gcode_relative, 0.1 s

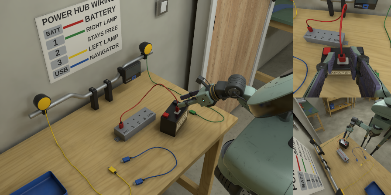R 589 -184 1004, 76 22 -61, 24 -97 -5, 32. Camera 19 647 1823, 54 -57 -62, -72 -69 0

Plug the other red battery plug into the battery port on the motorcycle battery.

G91 G1 X0.7 Y0.4 Z-3.2 A-1.1 B1.3 C0.2 S29.0
